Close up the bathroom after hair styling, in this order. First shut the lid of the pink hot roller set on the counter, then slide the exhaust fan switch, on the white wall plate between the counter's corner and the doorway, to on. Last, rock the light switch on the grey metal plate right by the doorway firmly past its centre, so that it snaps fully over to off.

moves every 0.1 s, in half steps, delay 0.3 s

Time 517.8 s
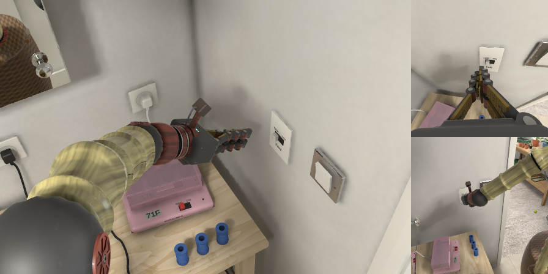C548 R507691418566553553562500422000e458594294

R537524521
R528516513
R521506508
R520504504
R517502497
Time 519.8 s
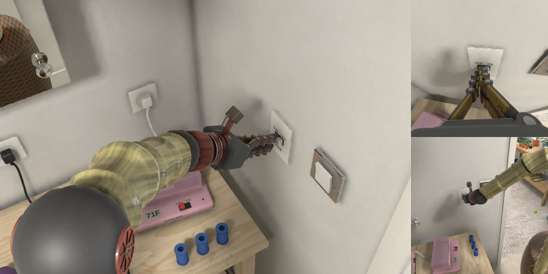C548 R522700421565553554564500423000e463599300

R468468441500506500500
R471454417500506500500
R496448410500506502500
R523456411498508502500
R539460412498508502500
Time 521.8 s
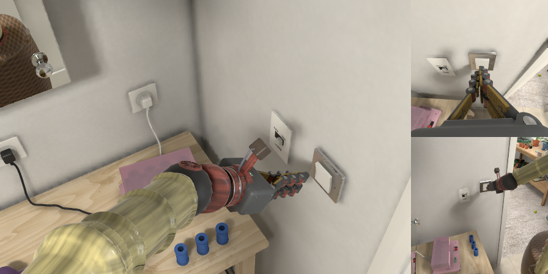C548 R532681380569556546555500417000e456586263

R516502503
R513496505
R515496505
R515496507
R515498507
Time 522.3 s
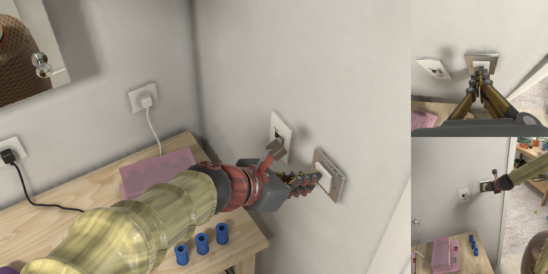C548 R539685383569556546555500417000e458589270

R511498504
hold
hold
hold
R496496499500500500540
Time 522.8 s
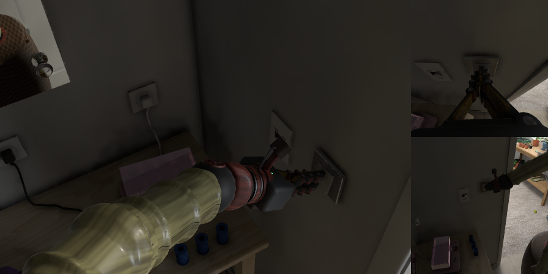C548 R540685384569556546555500417000e459589272

R479492492500500500540
R453488479500500500540
R427484466500500500540
R410480459500500500540
R408482461500500500540
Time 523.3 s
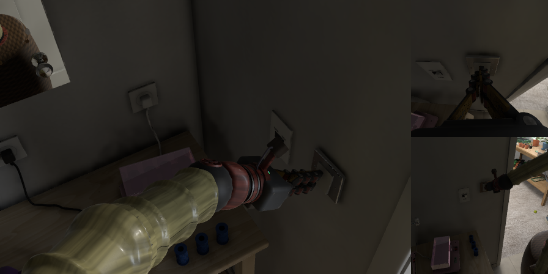C548 R539685384569556546555500417000e458588271

R417484464500500500540
R428488470500500500540
R447490476500500502540
R464494483500500502540
R481494490500500502540
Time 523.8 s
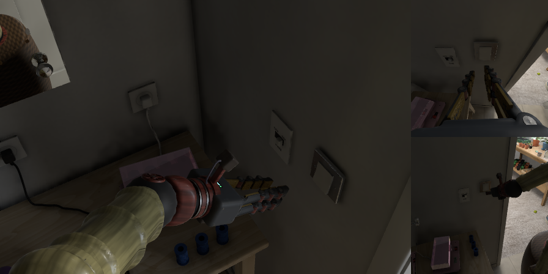C548 R519681375570555546555500417026e456587257

R491496494498500500540
R497498495498500500540
R499498496500500500540
R501496496502500500540
R499496496500500500540
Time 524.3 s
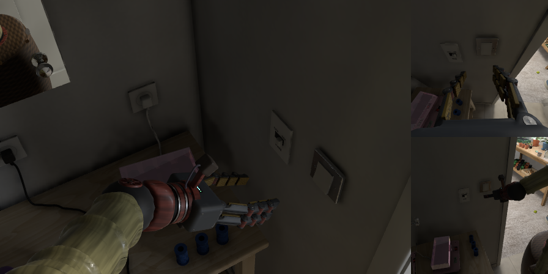C548 R510680372569556546555500417071e457586252

R499498496500500500535
hold
hold
hold
hold
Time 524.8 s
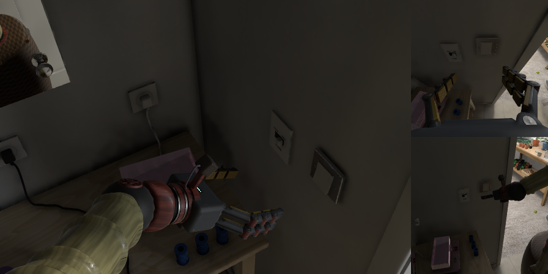C548 R510680372569556546555500417119e457586252

hold
hold
hold
hold
hold
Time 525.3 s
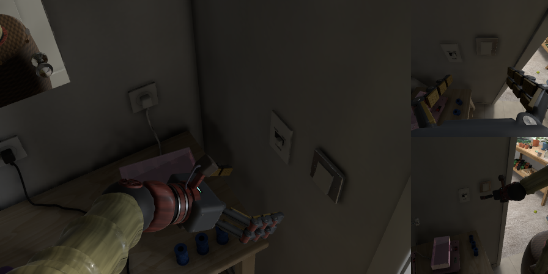C548 R510680372569556546555500417132e457586252

hold
hold
hold
hold
hold
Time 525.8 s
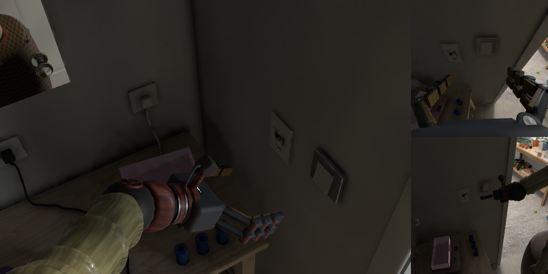C548 R510680372569556546555500417132e457586252

done
